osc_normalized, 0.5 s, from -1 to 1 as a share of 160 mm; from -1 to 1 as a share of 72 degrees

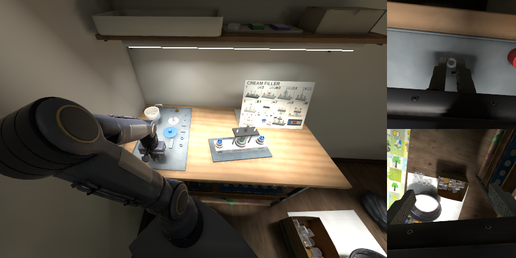R 325 -344 242, 0 0 -100, 47 88 0, 110. L 148 422 60, 0 0 -100, -65 76 1, 14. Base. Head 43 47. Camera 28 54 647, 50 46 -73, 68 -73 0

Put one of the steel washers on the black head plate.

[0.000, 0.000, 0.000, 0.000, 0.000, 0.000, -1.00, 0.540, -0.351, 0.293, 0.000, -0.002, 0.033, 0.85, 0.000, 0.000, 0.000, 0.000, 0.000]
